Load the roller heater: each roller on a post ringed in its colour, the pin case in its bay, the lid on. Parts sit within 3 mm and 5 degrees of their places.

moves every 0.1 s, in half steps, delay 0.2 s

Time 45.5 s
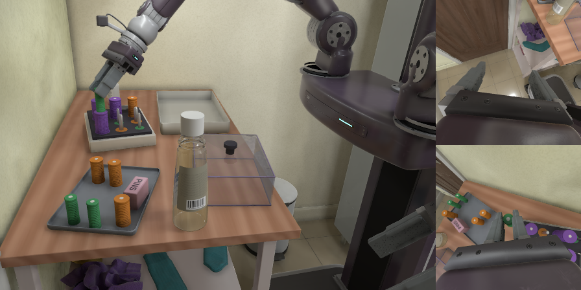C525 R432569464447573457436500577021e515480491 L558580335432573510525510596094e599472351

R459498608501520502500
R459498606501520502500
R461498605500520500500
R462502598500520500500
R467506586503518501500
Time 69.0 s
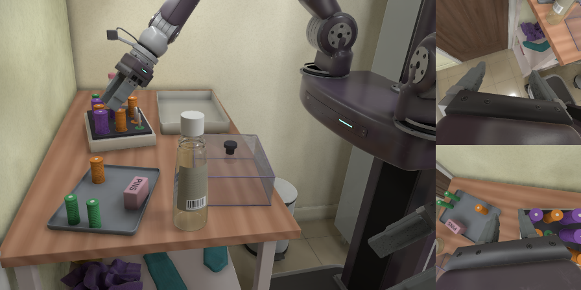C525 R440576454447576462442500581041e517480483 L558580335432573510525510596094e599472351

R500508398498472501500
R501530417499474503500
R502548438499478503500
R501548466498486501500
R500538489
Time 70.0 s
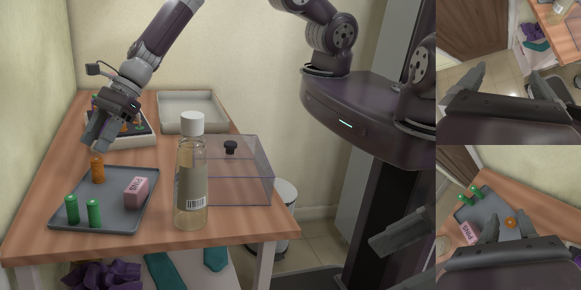C525 R440589427459575449422500563041e510495471 L558580335432573510525510596094e599472351

hold
hold
R501510502
R503522501
R503530501
R501532502
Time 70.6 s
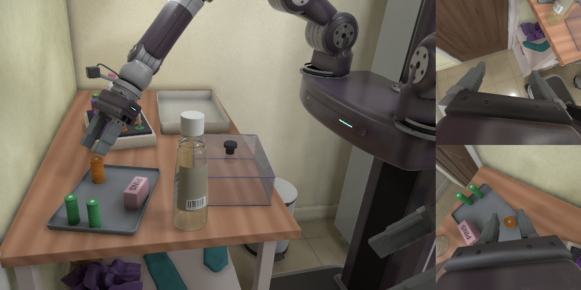C525 R440592427459575449422500563041e509497471 L558580335432573510525510596094e599472351

R501530502
R501522502499500503500
R501510502
hold
hold
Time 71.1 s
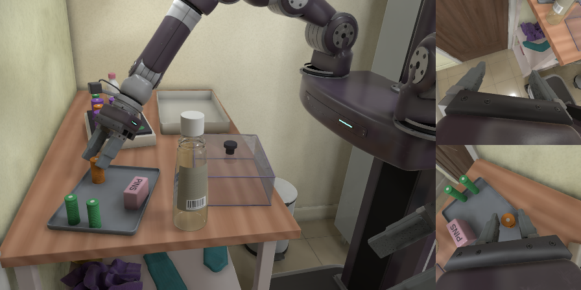C525 R440600427458575449422500563041e507502470 L558580335432573510525510596094e599472351

R501498504500500500481
hold
hold
hold
R503494501
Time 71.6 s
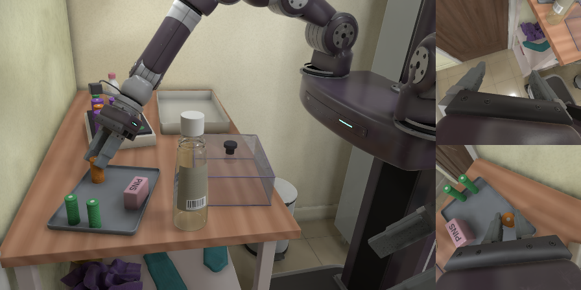C525 R440600427458575449422500563027e507502470 L558580335432573510525510596094e599472351

R503476501
R503452501
R503422503500502500500
R503402508499504498500
R504398524499510498500
R506406547500518500500
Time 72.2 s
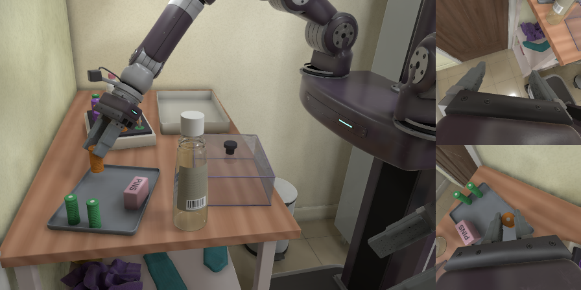C525 R440587427457575449423500564027e512491472 L558580335432573510525510596094e599472351

R509432575500520500500
R514464599499520498500
R514486612499522498500
R514496614502522499500
R514500614502522499500
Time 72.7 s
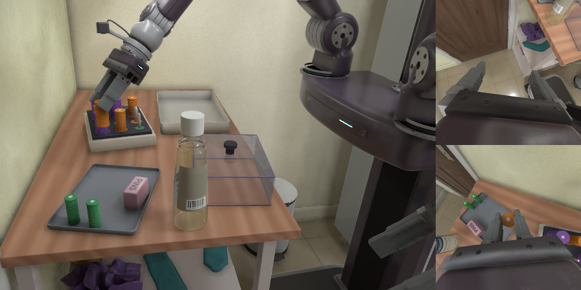C525 R442569445450575456435500576027e520476482 L558580335432573510525510596094e599472351

R515502616500522500500
R515502616500520500500
R514500614502520499500
R514504605502520499500e508492542
R512508595500518500500e503498539
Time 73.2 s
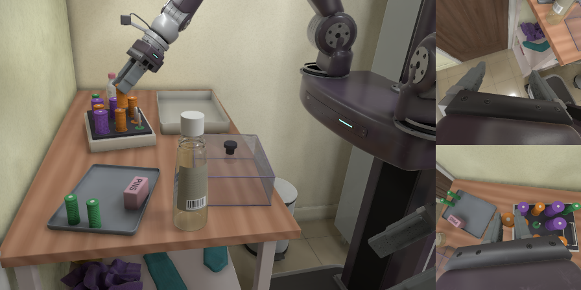C525 R445569476442575467450500587027e525472495 L558580335432573510525510596094e599472351

R509514569500512500500e498506530
R506520540502506499500e493510517
R502518518
R501512508500502500500
R503506501
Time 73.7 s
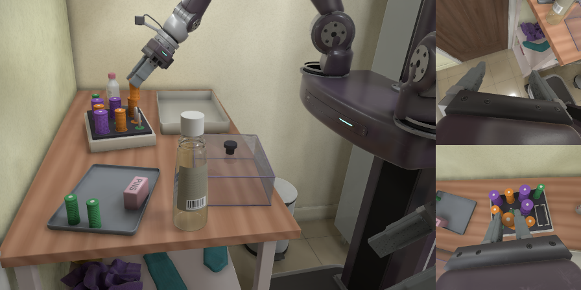C525 R448572494439575474460500592027e524473502 L558580335432573510525510596094e599471350

R503504501
hold
hold
hold
R502506499
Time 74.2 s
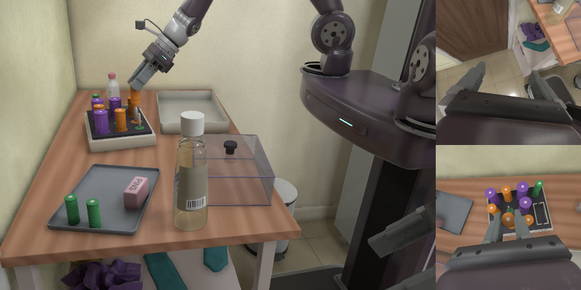C525 R448574494439575474461500592027e524474502 L558580335432573510525510596094e599471350

R501516497
R502520499
R503524501
R501532502
R501540502
R501538502
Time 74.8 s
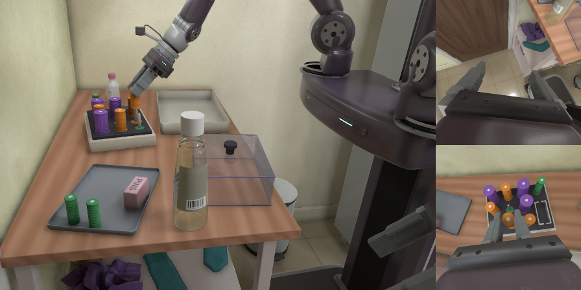C525 R448580494439575474461500592027e521479502 L558580335432573510525510596094e599471350

R501532502
R501524502
R501514502
R501506502
hold
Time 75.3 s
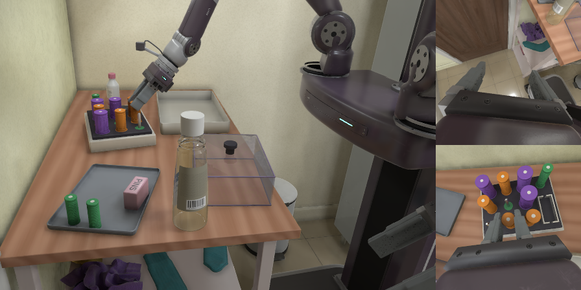C525 R448589494439575474461500592027e518485503 L558580335432573510525510596094e599471350

R501504502500500500500
hold
hold
R501502502500500500510
R502496499
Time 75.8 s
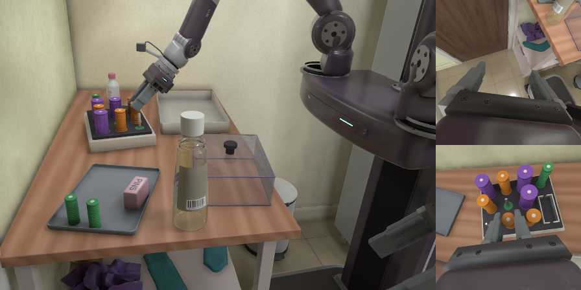C525 R448589494439575474461500592027e518485503 L558580335432573510525510596094e599471350

R502476499
R502456495
R504442469500492500500
R504442439500484500497
R504462414500480500500
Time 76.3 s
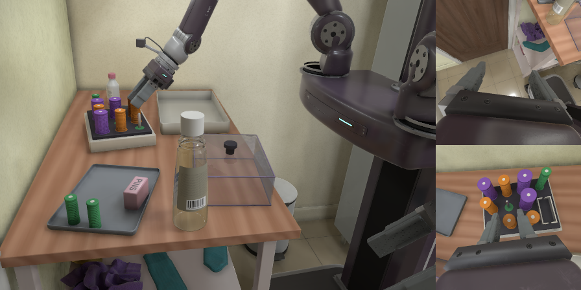C525 R448583492439575474460500592037e521479501 L558580335432573510525510596094e599471350

R505482399498480501500
R505494392498478501500
R505498392498478501500
R505498392498478501500
R506498392498478501500
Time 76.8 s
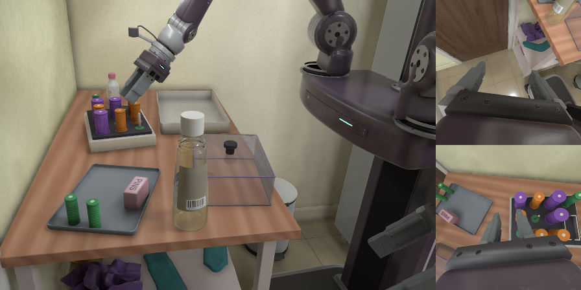C525 R448576467445575463444500583034e522477489 L558580335432573510525510596094e599471350

R507498394498478501500
R507498394498478501500
R505498392498478501500
R507498394498478501500
R507498394498480501500
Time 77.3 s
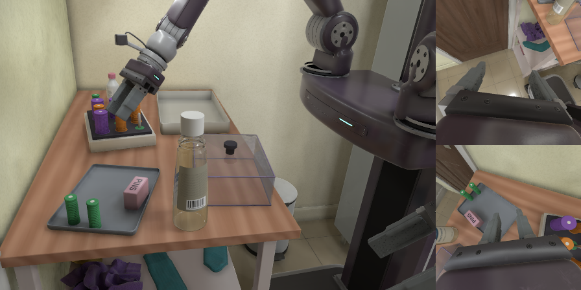C525 R449576438453574452429500570034e520480476 L558580335432573510525510596094e599471350

R505498394498480501500
R506498396498478501500
R506498396498478501500
R506502396498478501500
R505510401498480501500
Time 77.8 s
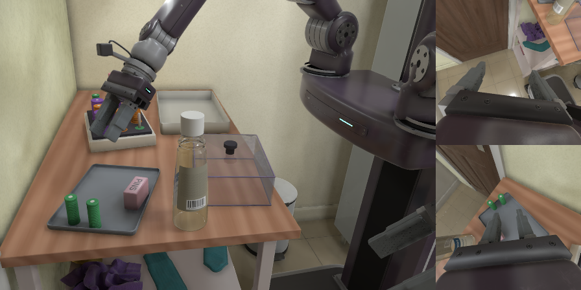C525 R450576409463574444417500555034e518486462 L558580335432573510525510596094e599471350

R504532420498480501500
R504550444498482501500
R502552470498490501500
R499540492498496501500
R501524502
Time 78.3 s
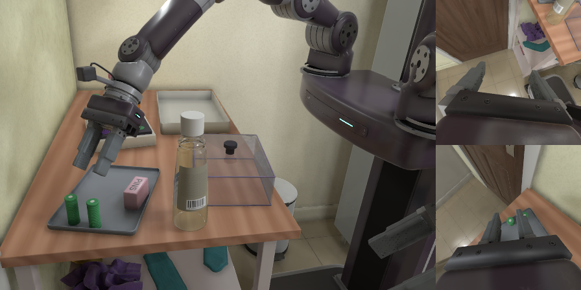C525 R451585387473574438408500540034e514501452 L558580335432573510525510596094e599471350

R501512502
R501508502
hold
R501502504
hold
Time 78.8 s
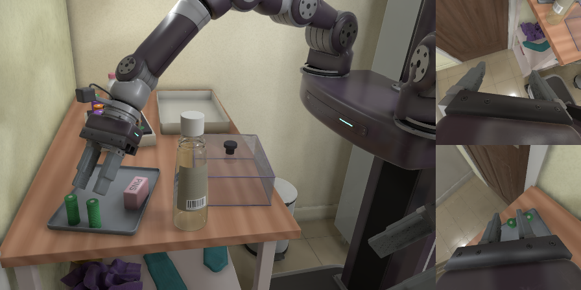C525 R451590386474573437408500539034e513504452 L558580335432573510525510596094e599471350

hold
R501496502
hold
hold
R501510504
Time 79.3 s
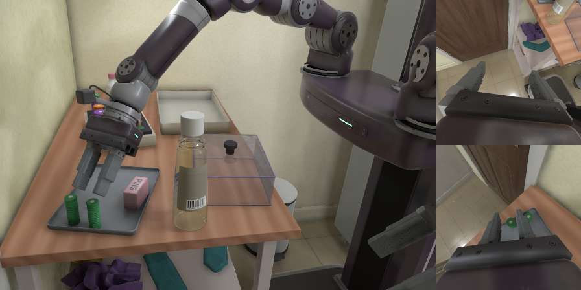C525 R451590386474573437408500539034e513505452 L558580335432573510525510596094e599471350

R499522504
R499530503
R499532503
R501528502
R501522502
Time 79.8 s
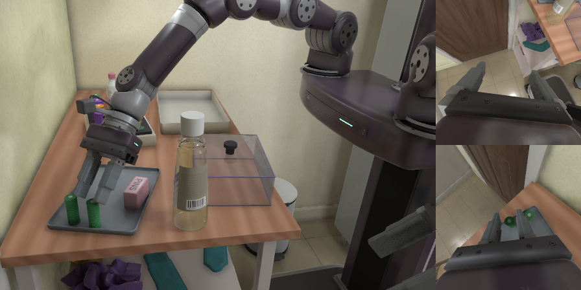C525 R451597387474573437408500539034e512510451 L558580335432573510525510596094e599471350

R501510502
hold
hold
R501498502501500502481
hold
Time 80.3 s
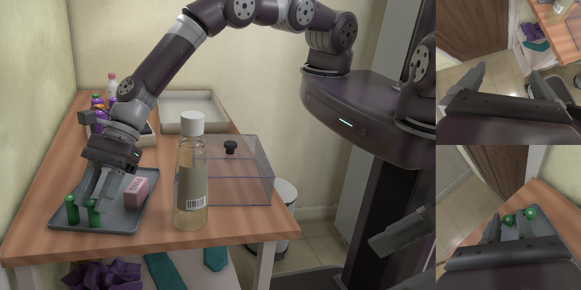C525 R451600387474573437408500539034e512512451 L558580335432573510525510596094e599471350

hold
hold
R503494503
R503476503
R503452503
R501422504500502500500
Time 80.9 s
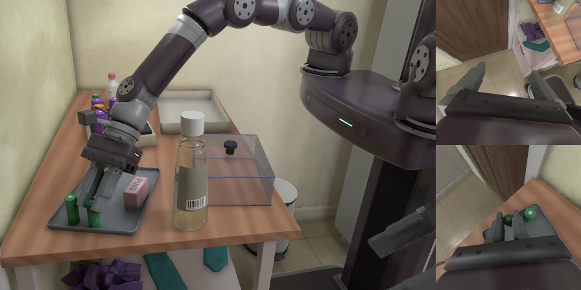C525 R451599387473573438408499539021e512511451 L558580335432573510525510596094e599471350

R501402508499506498500
R500396523499512498500
R495404546500518500500
R490430575500520500500
R488460598500522500500
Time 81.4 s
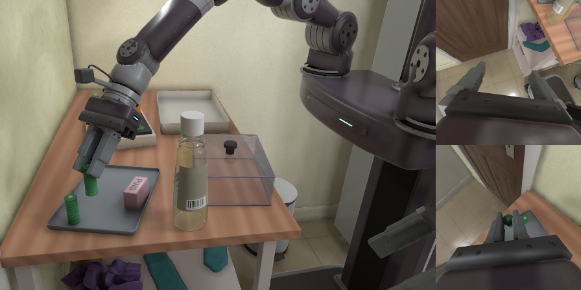C525 R450577390469573439411500545021e517491456 L558580335432573510525510596094e599471350

R485482609500522500500
R485494613500522500500
R485500615502524499500
R485502615502524499500
R485500615500522500500
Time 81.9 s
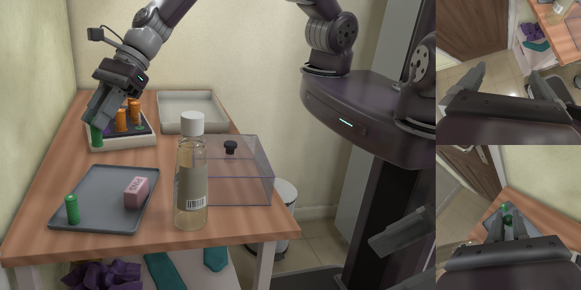C525 R446569416457572446422500562021e520480469 L558580335432573510525510596094e599471350

R485500615500522500500
R485500615502522499500e497484546 Le501500502
R485500615502522499500
R484500616500524500500
R485500615500524500500
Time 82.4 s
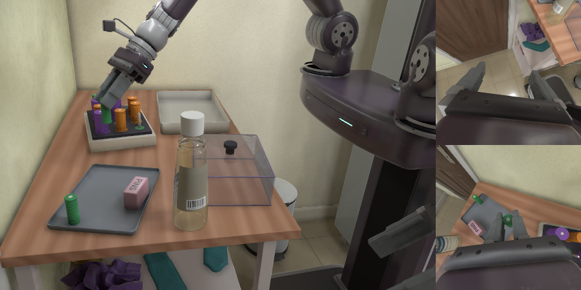C525 R442569447447573456436500577021e520476482 L558580335432573510525510596094e599471350

R485498615500522500500
R485500613500522500500
R487504606500522500500
R488510593502520499500
R492516567502514499500
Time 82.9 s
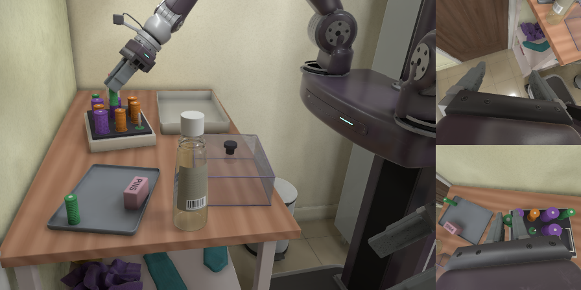C525 R438569477439573468453500588021e520475495 L558580335432573510525510596094e599472350

R496520537
R500518517501502502500
R502512506
R500506500
R502504499
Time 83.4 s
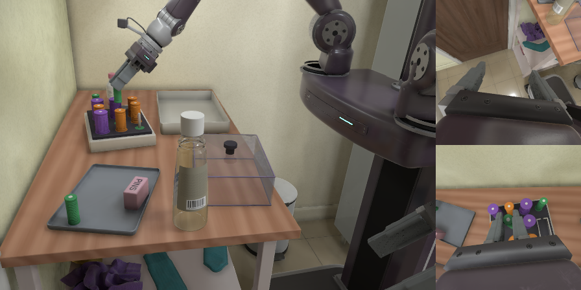C525 R436574489437573473461500592021e518479499 L558580335432573510525510596094e599471350

hold
hold
hold
R500504500
R498510501
R498516501
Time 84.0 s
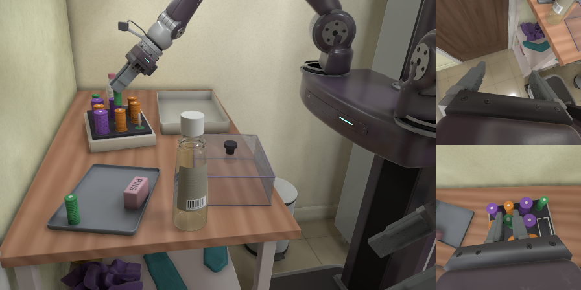C525 R436575489437573473461500592021e518480499 L558580335432573510525510596094e599471350

R501522502
R501532502
R501538502
R501538502
R501534502
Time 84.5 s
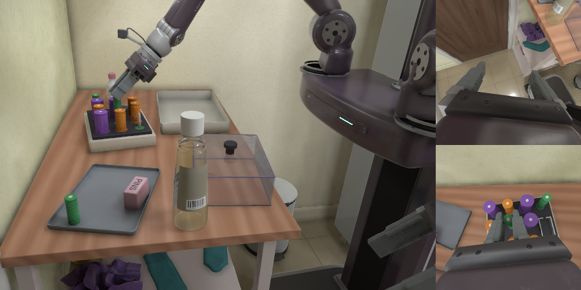C525 R436582489437573473461500592021e515486500 L558580335432573510525510596094e599471350

R501524502
R501514502
hold
R501502502
hold
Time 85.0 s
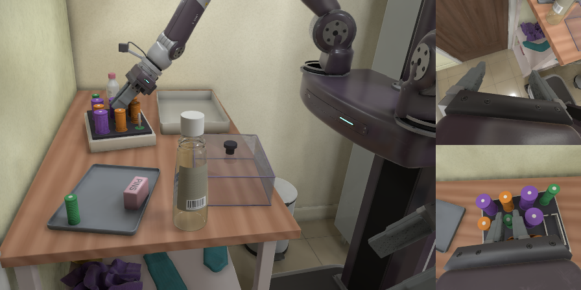C525 R436589489437573473461500592021e513490500 L558580335432573510525510596094e599471350

hold
R501500502500500500510
R501494502
R501476502
R502454495
R505442466500494500500
R505440437500488500504
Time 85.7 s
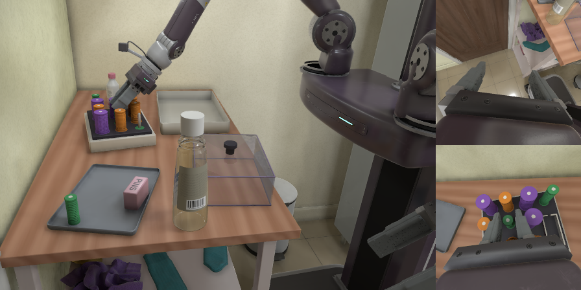C525 R436586489437573473461500592031e515486499 L558580335432573510525510596094e599471350

R505460411500486500500
R505484394500486500500
R505494388500486500500
R506496390497484499500
R506498392497484499500
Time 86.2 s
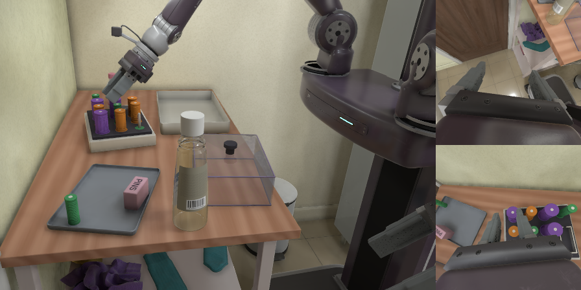C525 R436576468440573467451499587035e517481488 L558580335432573510525510596094e599471350

R506498392498484501500
R506498390498486501500
R506498392500486500500
R506498392500484500500
R506496392498484501500
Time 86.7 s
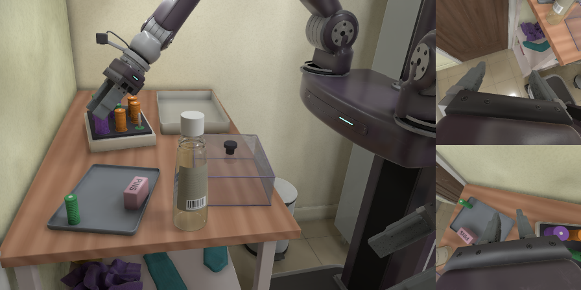C525 R437576437446573459440500580035e516484473 L558580335432573510525510596094e599471350

R505498392498484501500
R505498392500486500500
R505500392500486500500
R504508397498484501500
R504530416498486501500
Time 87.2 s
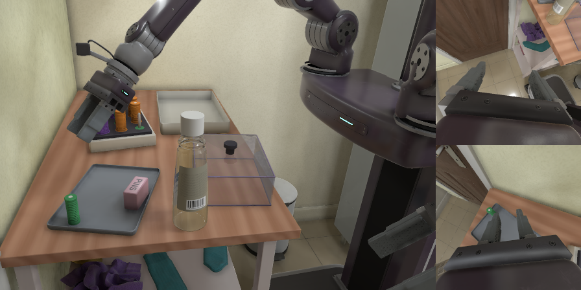C525 R439576407452573452429499571035e515491459 L558580335432573510525510596094e599471351

R502550440498488501500
R501552466498492501500
R498540488
R498526501
R501514504
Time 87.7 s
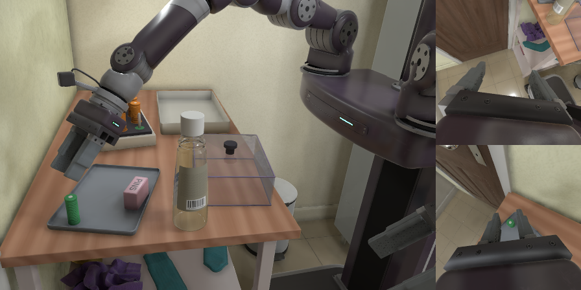C525 R439587390457573447422500563035e513505451 L558580335432573510525510596094e599471351

R501506504
R501502502
R501502502
hold
hold
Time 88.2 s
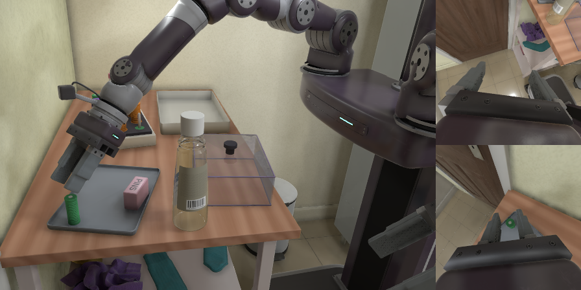C525 R439590390457573447422500563035e512507451 L558580335432573510525510596094e599471351

hold
R503508503
R503522503500498500500
R501530504
R501532504
R501528502
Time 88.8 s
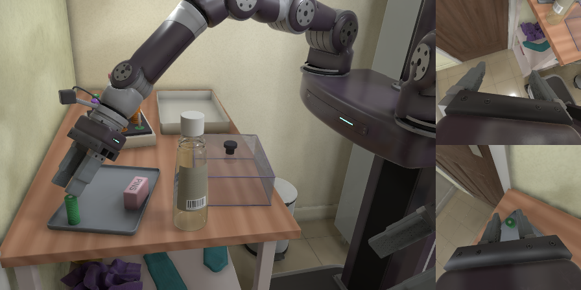C525 R439594390457573447422500562035e512510450 L558580335432573510525510596094e599471351

R503522501
R501508502
hold
R501498504
R503498503500500500481
